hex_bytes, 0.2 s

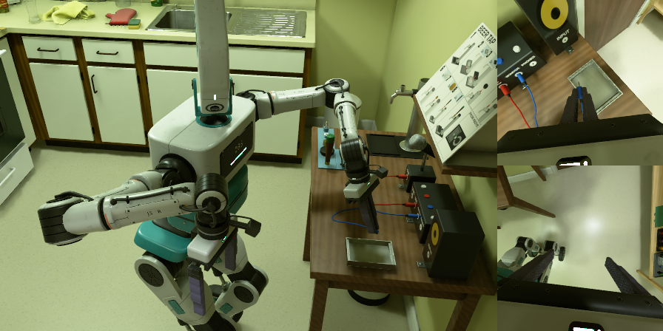R -65 803 691, 0 100 0, -44 0 -90, 128. L 387 960 1057, 32 91 -25, -60 0 -80, 10. Base. Camera 1035, 1 57 82, 100 -1 0

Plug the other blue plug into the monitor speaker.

800800800800800800000A2D842926910805597FFF800800800
